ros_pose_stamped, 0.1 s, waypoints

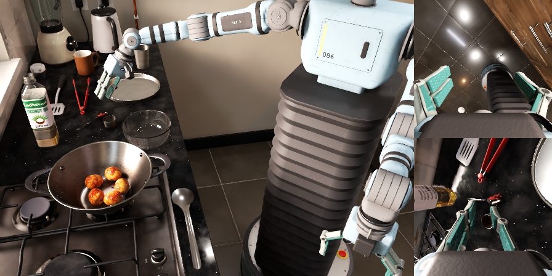R 316 -761 108, 42 -33 -85, -86 15 -49, 30. L 552 211 117, 0 0 -100, 0 -100 0, 120. Camera 1098 182 793, -67 -42 -61, -54 84 1
right_pose: {position: {x: 0.3164, y: -0.7608, z: 0.1078}, orientation: {x: -0.592, y: 0.756, z: -0.269, w: 0.067}}
right_gripper: {position: 0.0296}
left_pose: {position: {x: 0.5522, y: 0.2113, z: 0.1165}, orientation: {x: -1.000, y: 0.000, z: 0.000, w: 0.000}}
left_gripper: {position: 0.1200}

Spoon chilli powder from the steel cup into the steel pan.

right_pose: {position: {x: 0.3126, y: -0.7750, z: 0.0940}, orientation: {x: -0.676, y: 0.674, z: -0.294, w: -0.042}}
left_pose: {position: {x: 0.5516, y: 0.2108, z: 0.1162}, orientation: {x: -1.000, y: 0.000, z: 0.000, w: 0.000}}
